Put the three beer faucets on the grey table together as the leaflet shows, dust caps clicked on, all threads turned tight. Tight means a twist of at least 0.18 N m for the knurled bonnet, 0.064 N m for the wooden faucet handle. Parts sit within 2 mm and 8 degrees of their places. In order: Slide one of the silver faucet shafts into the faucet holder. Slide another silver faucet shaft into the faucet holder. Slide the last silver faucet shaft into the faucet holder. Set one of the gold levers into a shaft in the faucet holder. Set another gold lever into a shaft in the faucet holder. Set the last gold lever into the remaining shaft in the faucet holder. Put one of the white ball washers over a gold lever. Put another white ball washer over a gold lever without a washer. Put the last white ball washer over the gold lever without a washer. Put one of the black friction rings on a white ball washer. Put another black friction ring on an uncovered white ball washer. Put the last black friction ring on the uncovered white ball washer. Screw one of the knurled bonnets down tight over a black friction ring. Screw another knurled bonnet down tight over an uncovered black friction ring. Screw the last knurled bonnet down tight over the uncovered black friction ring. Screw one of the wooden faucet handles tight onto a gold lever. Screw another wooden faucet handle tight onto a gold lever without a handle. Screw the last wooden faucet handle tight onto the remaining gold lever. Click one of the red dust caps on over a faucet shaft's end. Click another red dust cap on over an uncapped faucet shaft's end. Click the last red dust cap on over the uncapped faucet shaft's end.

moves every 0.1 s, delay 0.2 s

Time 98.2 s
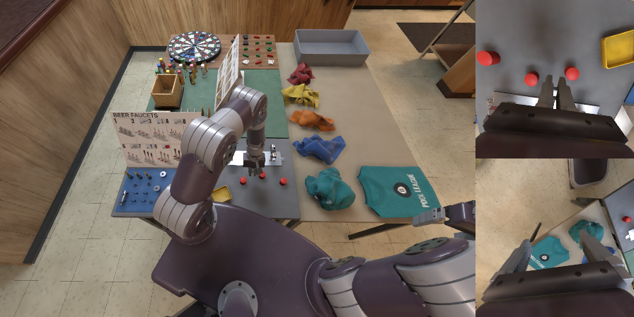C560 R639642273501600500410501543094e590539254 L517713350499598482400500502012e506591340 E525560

L499499505
L499499505
L499499505
L499499505
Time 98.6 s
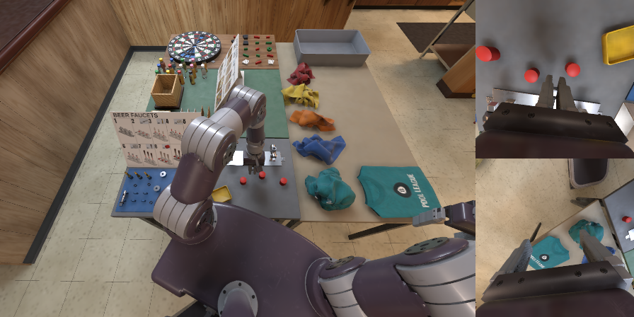C560 R639642273501600500410501543094e590539253 L517713352499598482400500502012e505591341 E525560

L499499506
L499499505
L499499505
L499499505
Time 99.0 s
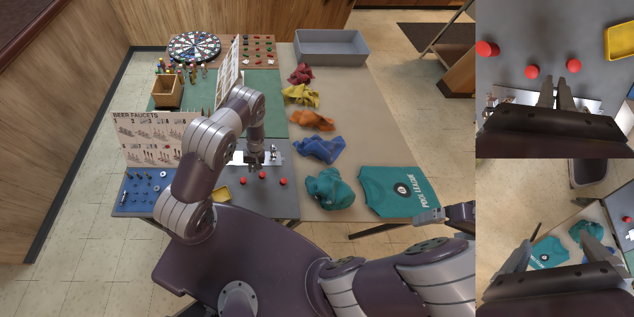C560 R639642273501600500410501543094e590539253 L517713355499598482400500502012e505592342 E525560

L499499505
L499499505
L499499505
L499499505
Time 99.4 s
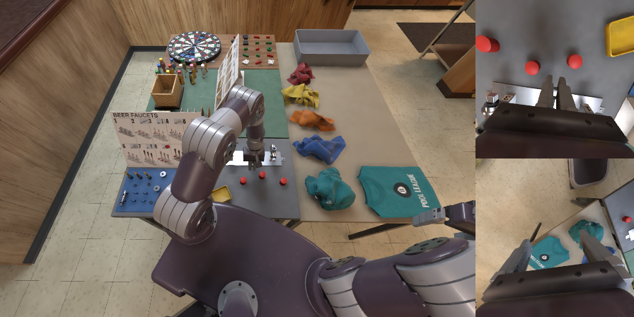C560 R639642273501600500410501543094e590539253 L517713357499598482400500502012e504592343 E525560

L499498505
L499498505
L500499506
L500499506
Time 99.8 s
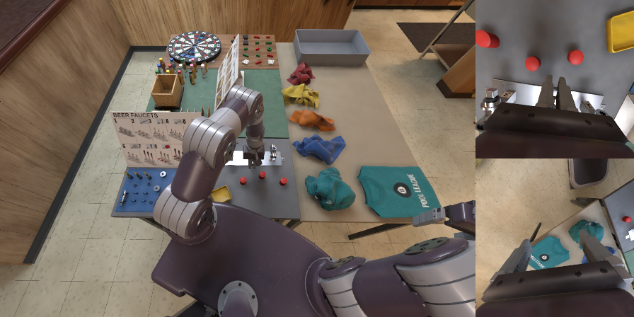C560 R639642273501600500410501543094e590539253 L517713359499598482400500502012e504593343 E525560

L499498505
L499498505
L499499506
L499499506
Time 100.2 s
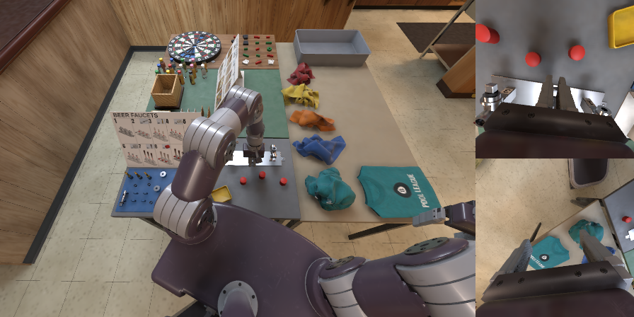C560 R639642273501600500410501543094e590538253 L517713362499598482400500502012e503594344 E525560

L499498505
L499498504
hold
hold
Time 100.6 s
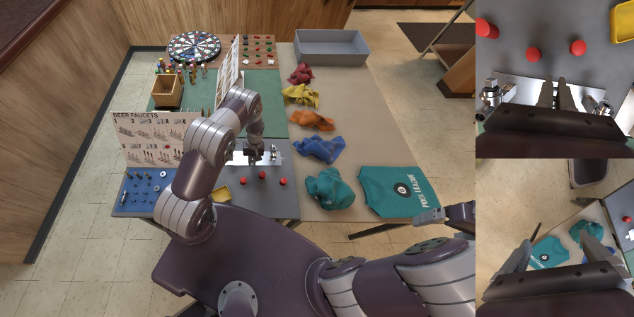C560 R639642273501600500410501543094e590538253 L517713364499598482400500502012e503595345 E525560

hold
L499499500
hold
L499499500500500500500
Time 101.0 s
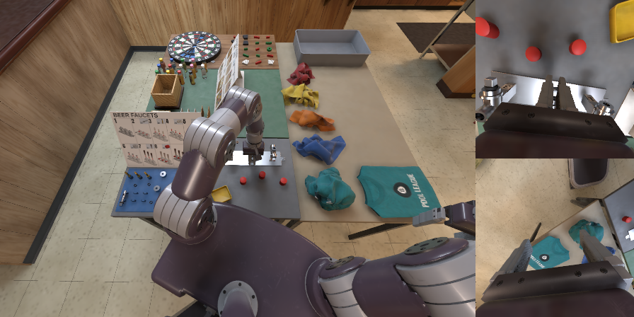C560 R639642273501600500410501543094e590539254 L517713365499598482400500502012e503595345 E525560

hold
hold
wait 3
L499499500500500500518
hold
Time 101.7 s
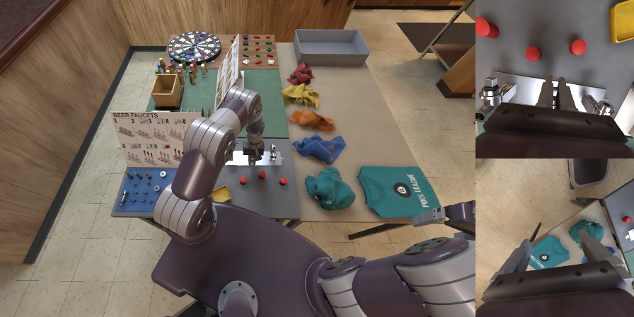C560 R639642273501600500410501543094e590539254 L517713365499598482400500502012e503595345 E525560

hold
hold
hold
L499498498
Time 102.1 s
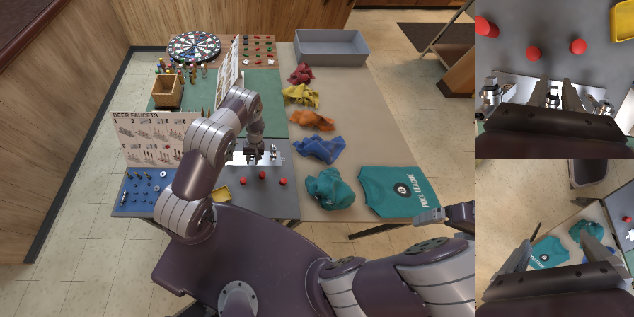C560 R639642273501600500410501543094e590539253 L517713365499598482400500502030e503595345 E525560

L499488496
L497478494501500499505
L485474490
L470475485
L456480482
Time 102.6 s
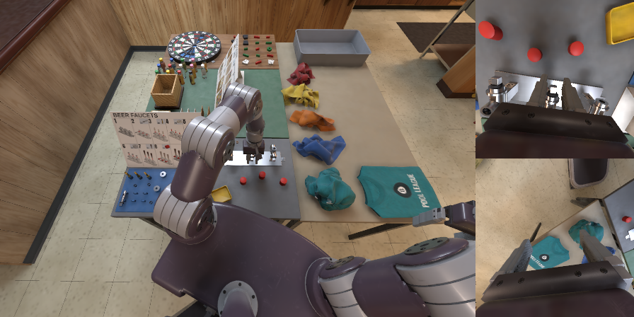C560 R639642273501600500410501543094e590539253 L517708363500599483400500502032e502590344 E525560

L446485481
L442488481499500501500
L440488481
L441487481
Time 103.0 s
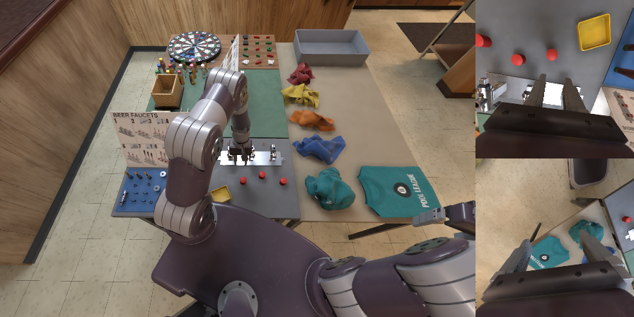C560 R639642273501600500410501543094e590539254 L500699357501599483400501502035e491578342 E525560

L442487481
L441489480
L441490480
L440493479
